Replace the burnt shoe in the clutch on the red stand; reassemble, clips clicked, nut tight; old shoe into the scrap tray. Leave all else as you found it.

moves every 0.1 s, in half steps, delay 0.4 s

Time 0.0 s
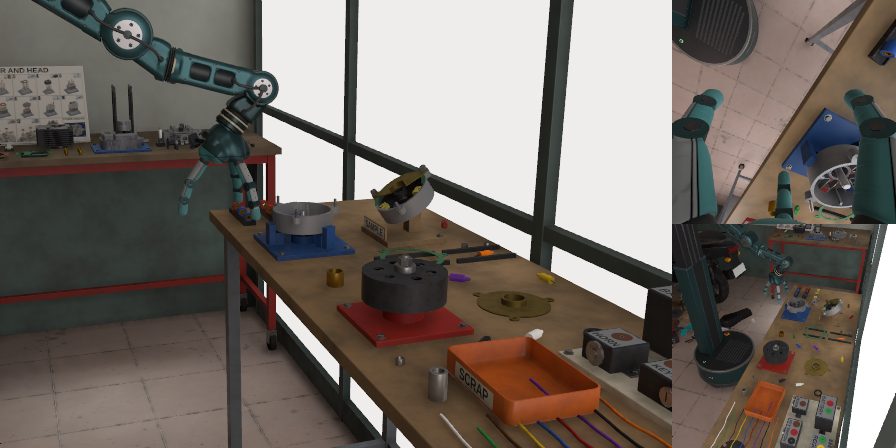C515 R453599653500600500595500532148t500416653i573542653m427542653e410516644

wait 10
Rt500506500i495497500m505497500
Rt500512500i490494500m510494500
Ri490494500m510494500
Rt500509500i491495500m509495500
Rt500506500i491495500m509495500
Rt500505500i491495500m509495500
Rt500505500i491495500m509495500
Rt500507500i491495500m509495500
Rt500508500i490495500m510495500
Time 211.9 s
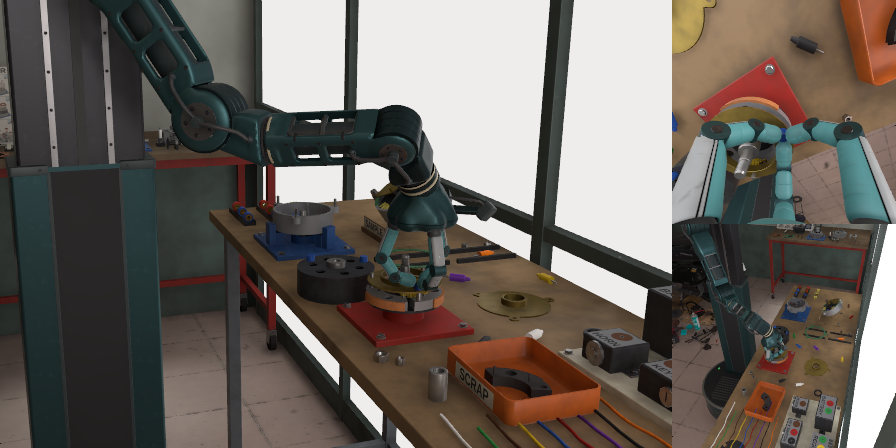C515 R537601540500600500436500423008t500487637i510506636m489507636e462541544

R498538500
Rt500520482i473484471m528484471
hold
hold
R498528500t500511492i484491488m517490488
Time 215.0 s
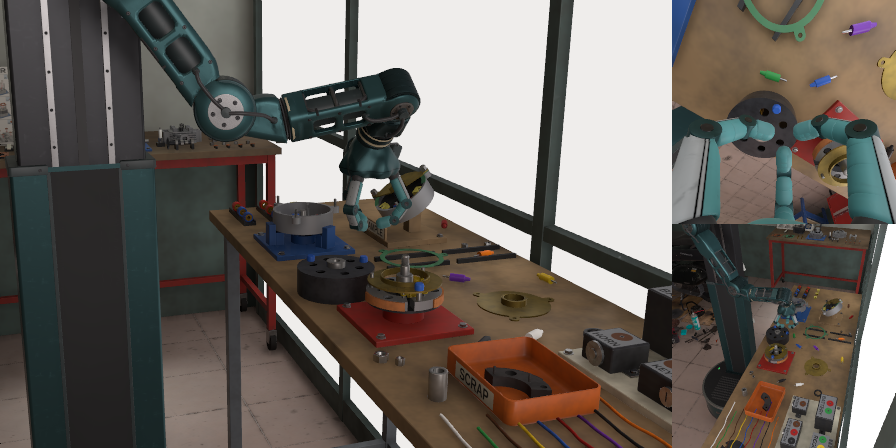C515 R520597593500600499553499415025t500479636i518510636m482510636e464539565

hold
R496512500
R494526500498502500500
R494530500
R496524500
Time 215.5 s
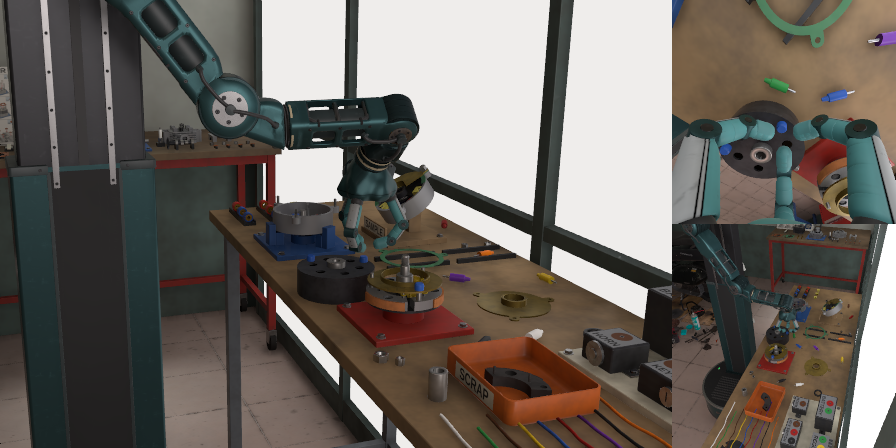C515 R520603593500600500555500416025t500479636i518510636m482510636e465539565

R500514500
hold
hold
hold
Rt500505500i496498500m504498500
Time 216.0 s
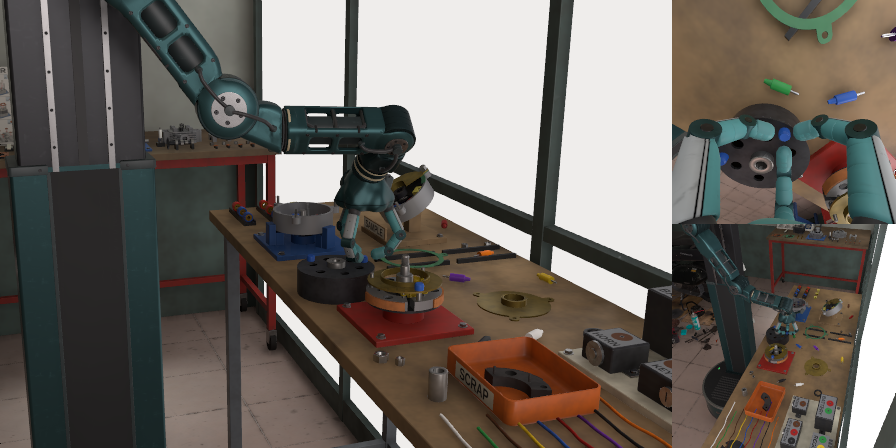C515 R519609593500600499554500416025t500479636i518510636m482510636e465539566

hold
hold
Rt500504500i496498500m504498500
Ri496498500m504498500
Rt500503500i496498500m504498500
Rt500504500i496498500m504498500
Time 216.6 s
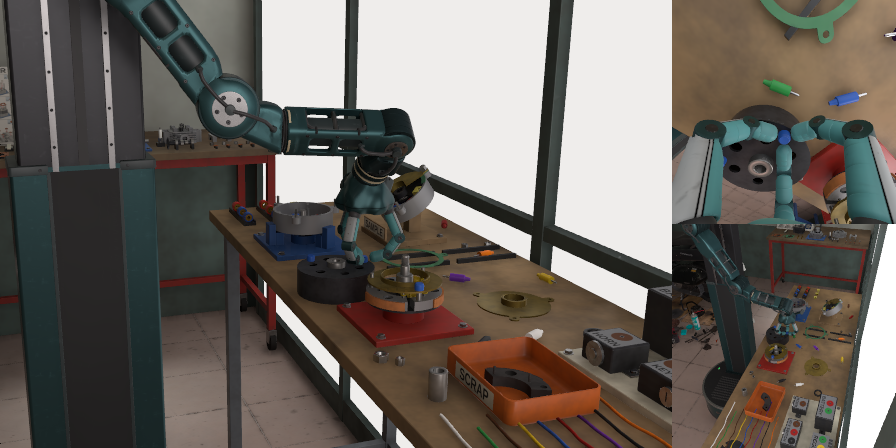C515 R519609593500600499554499416017t500484636i515508636m485509636e465539566

Rt500503498i495497496m505497496
Rt500512491i484491485m516491485
Rt500519483i475486473m525486473
Rt500520481i474485470m526485470
Rt500520482i474485471m526485471
R500494500
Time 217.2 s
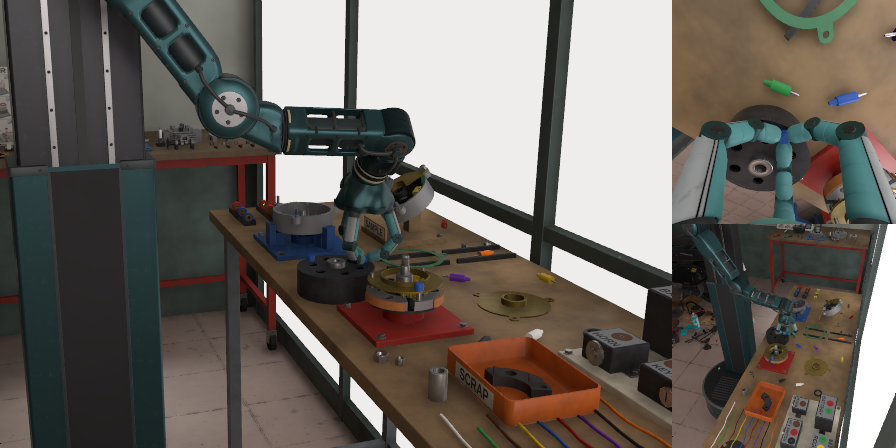C515 R519609593500600499554499416009t500488636i511506636m489507636e465539566

R498484500
R500462500
R500436500
R506420492500508498500
R514420478500524500500
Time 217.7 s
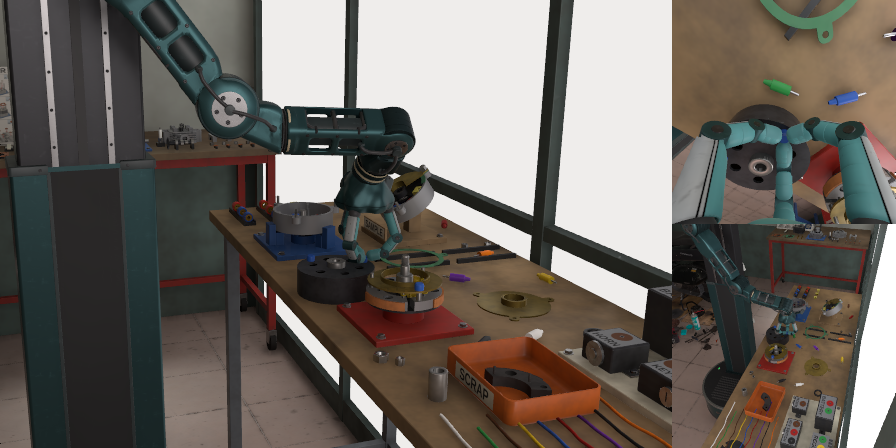C515 R519607593500600499554499416008t500488636i511506635m488507636e464539566

R524438464500542500500
R534466452500556500500
R538490446500564500500
R540500442500566502500
R540502442500566500500
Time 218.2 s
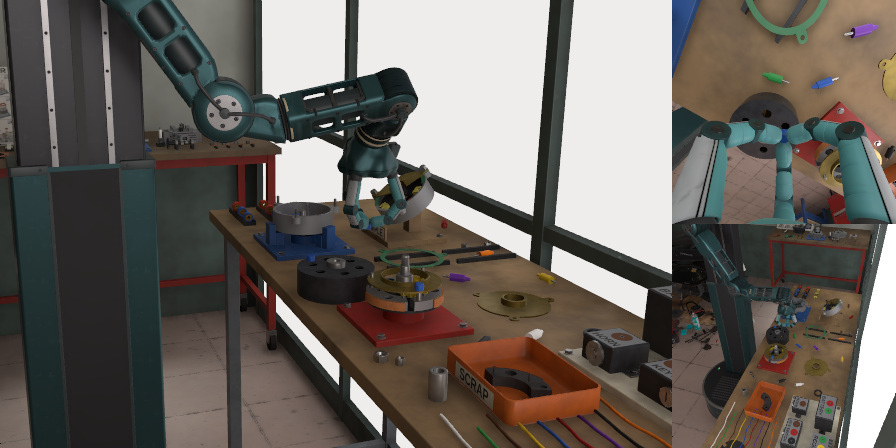C515 R521590590501600499540499408008t500488636i511506635m488507636e463540563

R540500444500566498500
R540500444500566498500
R540500444500566500500
R538512446498562500500
R534530452498556500500
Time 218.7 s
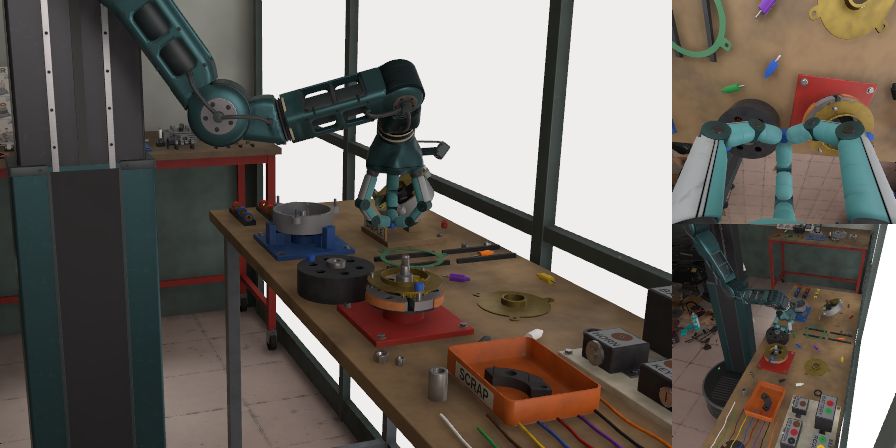C515 R531589575500600500483500401008t500488636i511506635m488507636e463541557

R524546464498542498500
R512548482500520498500
R500536496500506498500
R498516500
hold
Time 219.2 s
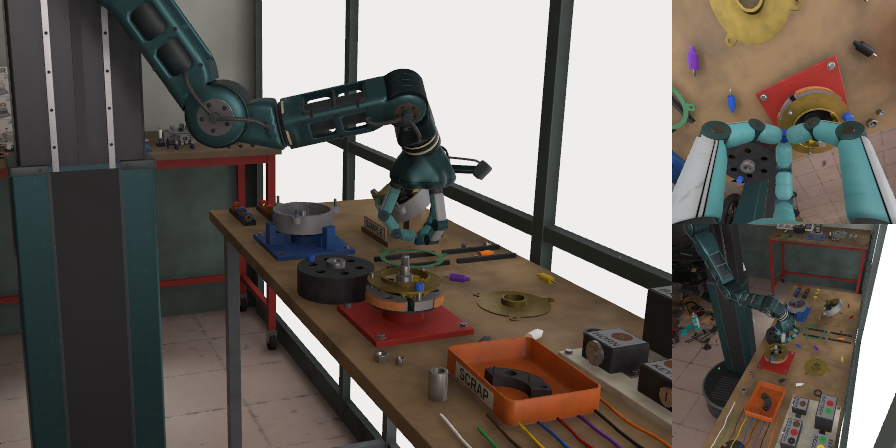C515 R540594562499600500437499422008t500488636i511506635m488507636e464540553

R500500500
hold
R502504500
R504508500500498500500t500520480i474485472m527485471
R504512500
R502516500
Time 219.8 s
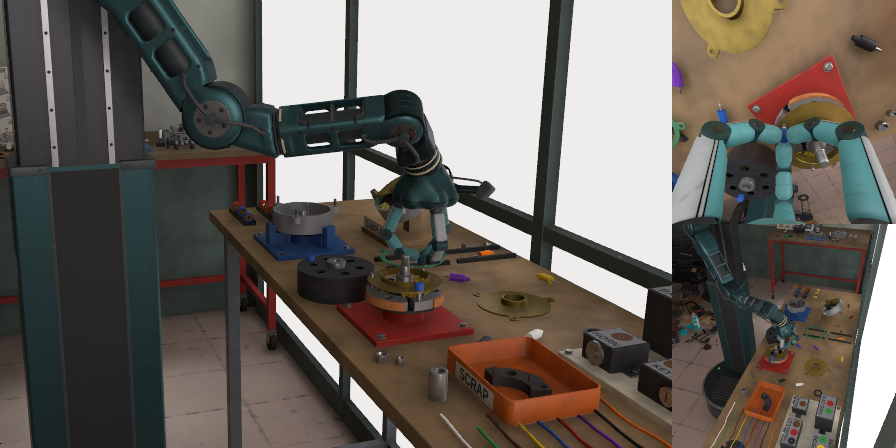C515 R540599562500600500435500424008t500488636i511506635m488507636e463541553

R500514500
hold
hold
hold
hold
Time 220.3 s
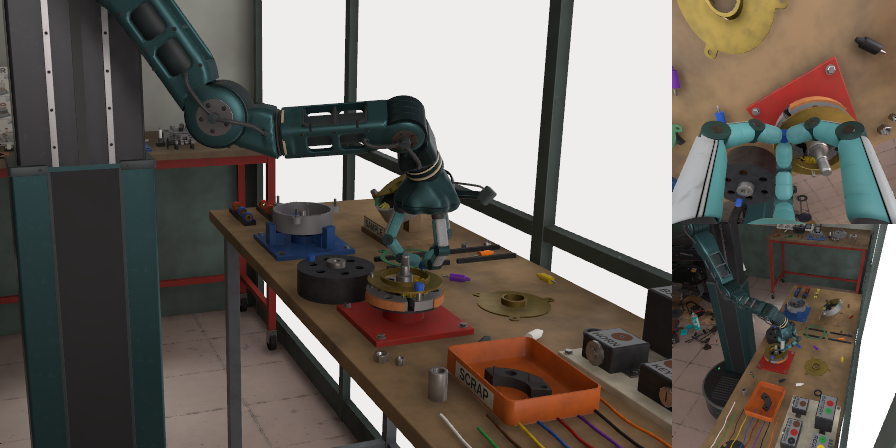C515 R541601562500600500436500423009t500488636i511506635m488507636e464540553

R500510500
R500520500
R500530500
R500538500t500520481i474485471
R500538500
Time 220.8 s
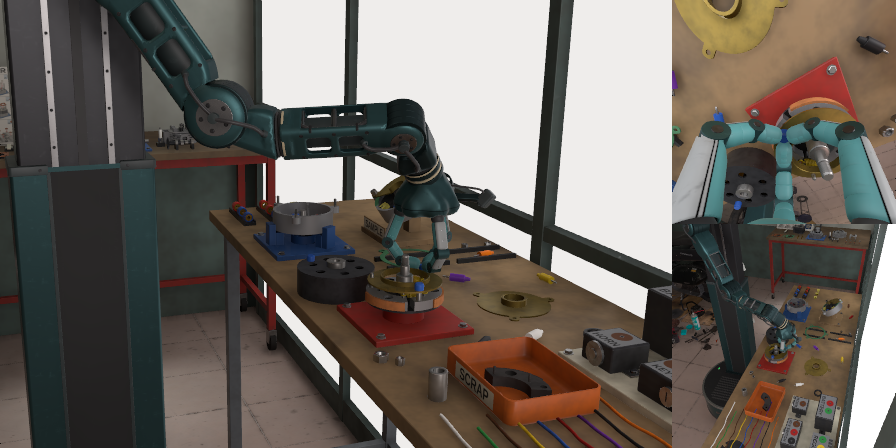C515 R541602562500600500436500423008t500488636i511506635m488507636e464540553

hold
hold
R500526500t500511492i484491488m516491488
R500516500t500500501i499499500m501499500
R500506500t500499500i500500501m500500501
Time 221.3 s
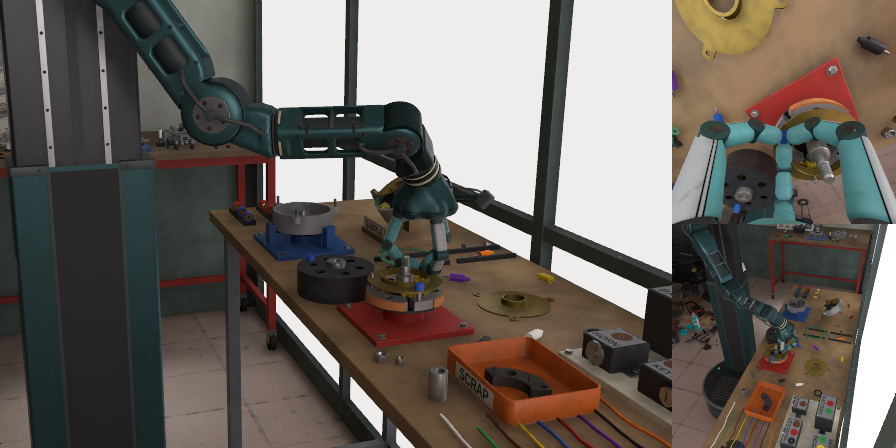C515 R541602562502600500436501423009t500488635i511506634m488507634e464540553

R500500502t500498500i501501500m499501500
R500498502t500497500i502501500m498501500
R500496502t500496500i503502500m497501500
Rt500493501i506503501m494503501
R500492500m495503502
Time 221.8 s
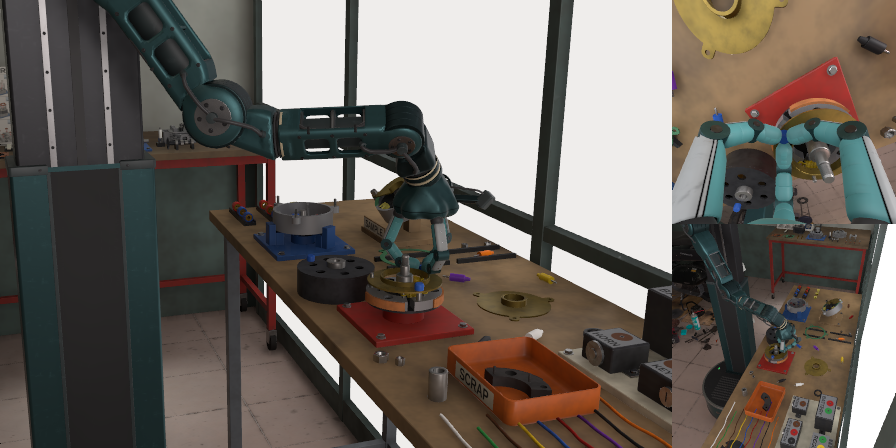C515 R541602562500600500436500423010t500487635i511506634m488507634e464541553

R500468500i504502502
R494444502t500498501
R470436520500498500500i501501501
R438448542500496500500
R414468560500496500500
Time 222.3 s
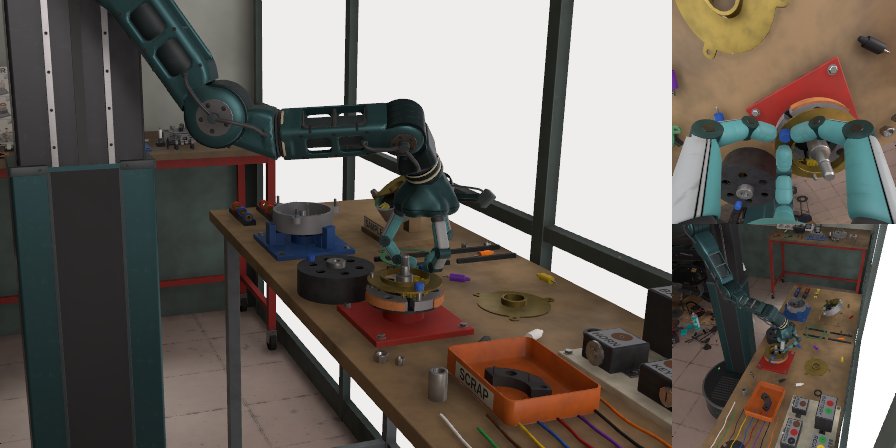C515 R541601562500600499436500423023t500480635i517510635m483510636e464540553

R404488566500496500500
R402500568500496502500
R402502568500496502500
R404502568500496502500
R406506568500496502500
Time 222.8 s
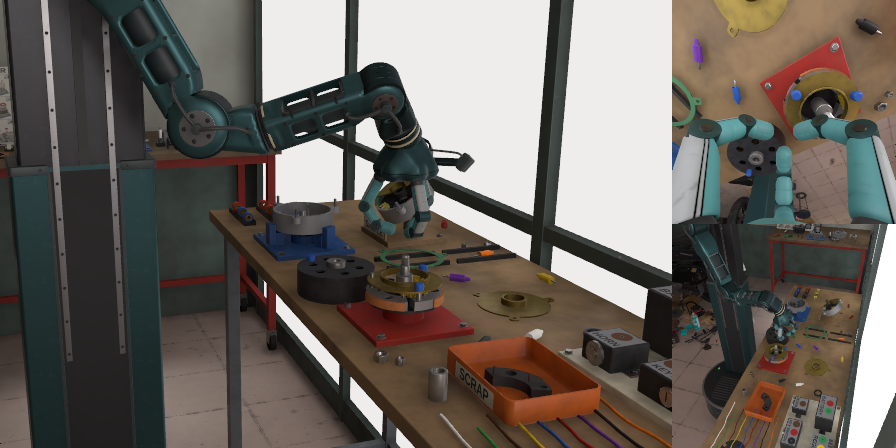C515 R528588571501600500437500422026t500478636i518510636m482511636e450548557

R416528560502496500500
R430554548502496500500
R456568528
R484566512
R498542502
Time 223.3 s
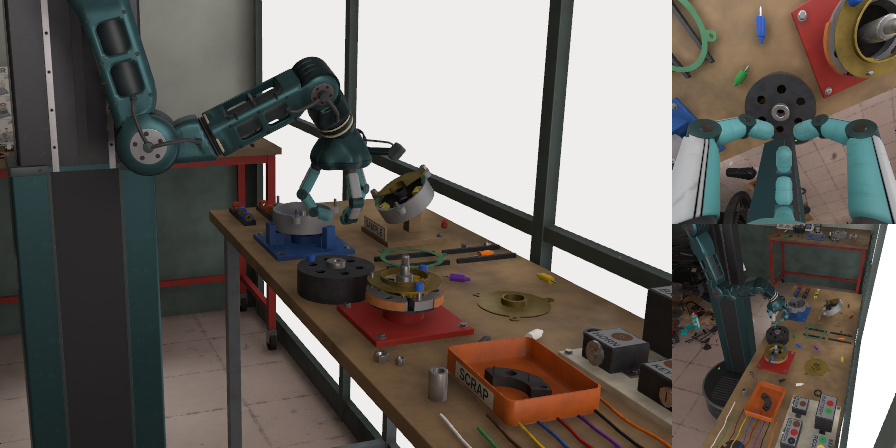C515 R504589589501600499440500420026t500478636i518510636m482511636e430553559

R502516500
R502502500500500500500
hold
R500502500
R500512500
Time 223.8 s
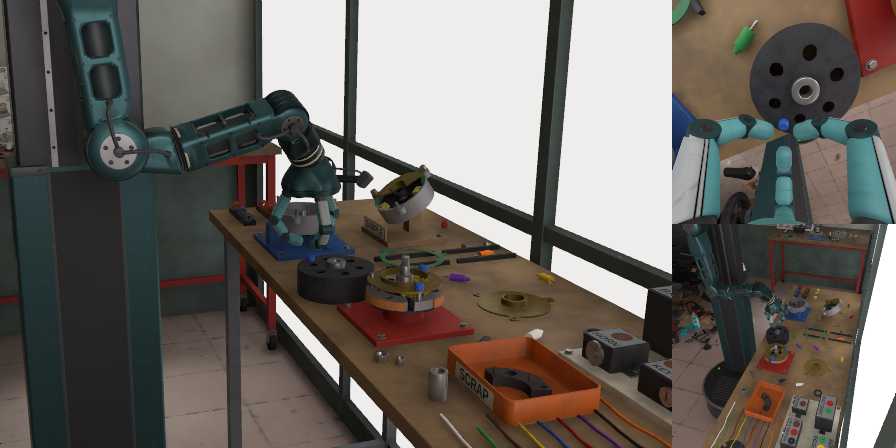C515 R496603594500600500441500419026t500478636i518510636m482511636e424554558

R500524500500502500500
R498528500
R500524500
R500514500
hold
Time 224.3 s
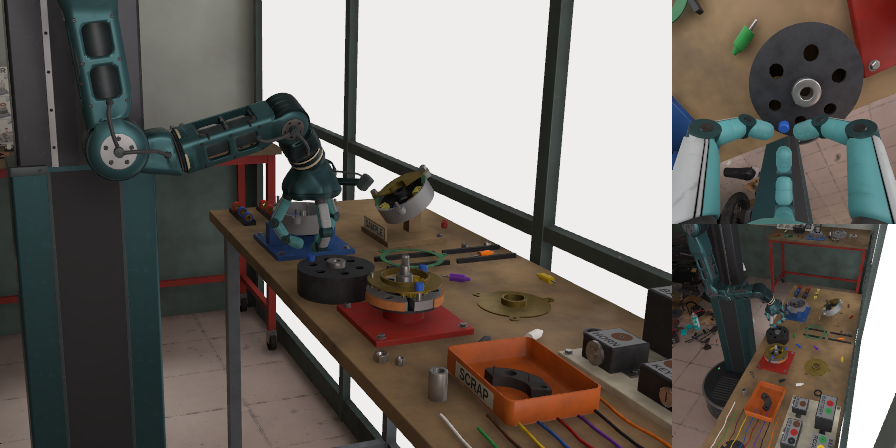C515 R496605594500600500441500419026t500478636i518510636m482511636e424554558

hold
Rt500503500i498499500m502499500
Rt500505500i496498500m504498500
Rt500505500
Rt500504500i496498500m504498500
Rt500504500i496498500m504498500
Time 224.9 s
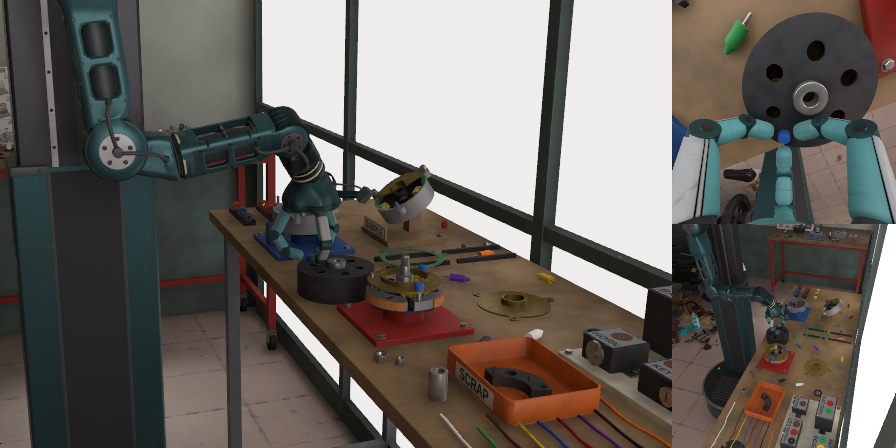C515 R496609594500600500441500419026t500478636i518510636m482511636e424554558

Rt500504500i496498500m504498500
Rt500504500i496497500m504498500
Rt500499500i499500500m501500500
Rt500507494i489493491m511494491
Rt500516486i479488478m521488479
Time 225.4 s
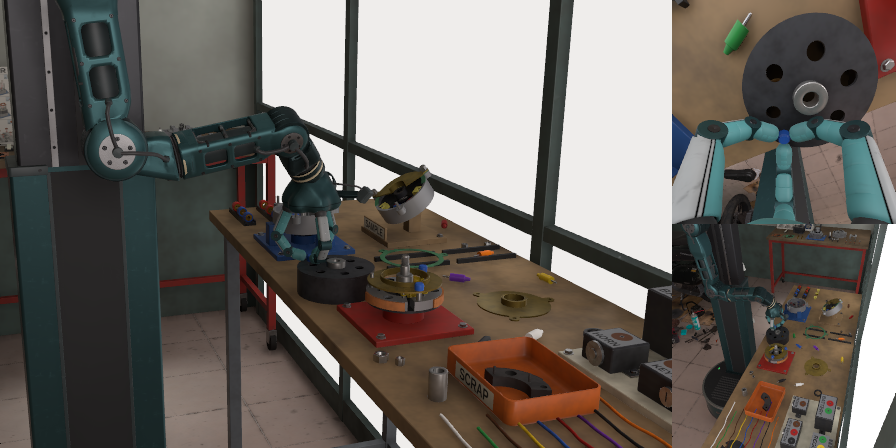C515 R496609594500600500441500419013t500485636i513507637m487508636e424554558

Rt500522481i473485469m527485470
Rt500521482i474485471
R500498500
R500490500
R500476500
